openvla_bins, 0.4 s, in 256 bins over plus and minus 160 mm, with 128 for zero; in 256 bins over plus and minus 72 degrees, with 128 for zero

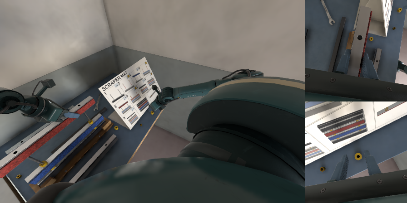R 0 41 721, -37 36 86, 69 -51 51, 38. L -344 54 479, 20 27 94, 88 38 -29, 27. Base. Camera 605, 0 -70 -71

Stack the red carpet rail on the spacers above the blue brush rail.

128 128 128 128 128 128 87 127 131 132 127 130 127 0 128 128 128
